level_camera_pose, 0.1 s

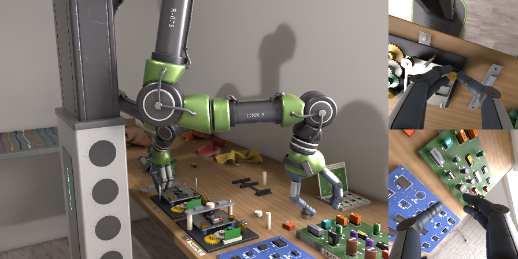R 295 382 845, 41 91 -1, 91 -41 -8, 37, tips 0 -28 145, 12 27 146, -12 26 146. L -125 487 1254, 0 100 -1, -63 0 77, 9, tips 0 15 145, 12 -11 147, -12 -13 147. Base. Camera 1330, 0 22 98, 100 2 0
R574595461541591499591459492037t500500500i500500500m500500500 L469622563500600499437500577009t500500500i500500500m500500500 B500500500

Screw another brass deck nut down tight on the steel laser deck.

R574595461541591499591459491037m500501500 L469622564500600500427500569012t500502500i500498500m500498500
